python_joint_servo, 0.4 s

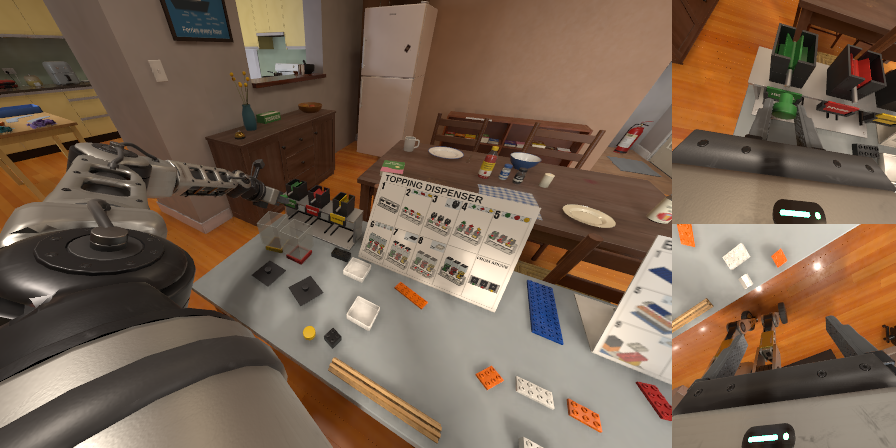R joints 103 79 -98 143 -84 91 -116, 271 -260 260, 0 0 -100, 0 -100 0, 110. L joints 60 87 -93 65 -38 13 -44, 451 689 153, 74 20 -64, 27 -96 0, 30. Torso joints 473. Base. Head 45 38. Camera 101 61 579, 56 56 -61, 71 -71 0
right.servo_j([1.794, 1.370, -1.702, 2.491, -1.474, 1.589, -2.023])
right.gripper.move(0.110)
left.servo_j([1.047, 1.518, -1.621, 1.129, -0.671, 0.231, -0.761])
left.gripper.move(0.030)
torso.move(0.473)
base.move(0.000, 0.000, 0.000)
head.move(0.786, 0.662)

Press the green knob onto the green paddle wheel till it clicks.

left.servo_j([1.039, 1.458, -1.591, 1.031, -0.612, 0.277, -0.828])
left.gripper.move(0.000)
